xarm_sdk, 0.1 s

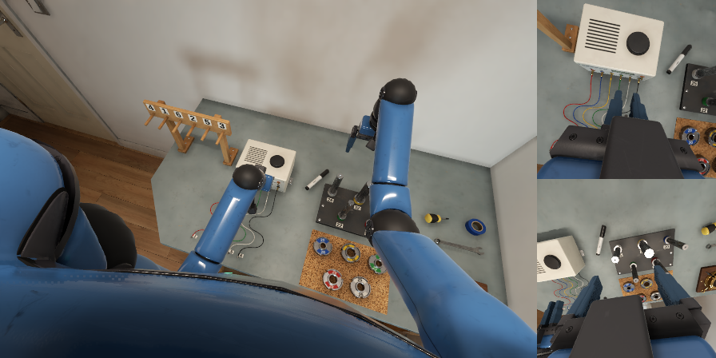R 625 -125 1102, 0 0 -100, 0 -100 0, 94. L 485 171 983, 48 1 -88, 0 -100 -1, 18. Camera 92 20 1740, 47 15 -87, 31 -95 0
right.set_servo_cartesian([625.0, -125.3, 1102.1, 180.0, 0.0, 0.0])
right.set_gripper_position(850)
left.set_servo_cartesian([485.3, 170.9, 983.1, -179.5, -28.5, -0.3])
left.set_gripper_position(162)

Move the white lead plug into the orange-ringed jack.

right.set_servo_cartesian([625.6, -125.4, 1101.6, 180.0, 0.0, 0.0])
left.set_servo_cartesian([488.7, 160.2, 964.7, -179.8, -28.9, -0.3])
